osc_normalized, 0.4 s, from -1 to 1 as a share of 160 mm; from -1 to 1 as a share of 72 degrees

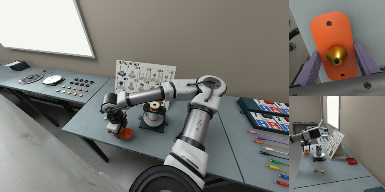R 410 276 42, 0 -1 -100, 97 24 0, 58. Base. Camera 243 40 543, 65 35 -68, 47 -88 0

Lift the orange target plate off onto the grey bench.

[-0.025, 0.013, -0.148, 0.000, 0.000, 0.000, 0.13, 0.000, 0.000, 0.000]
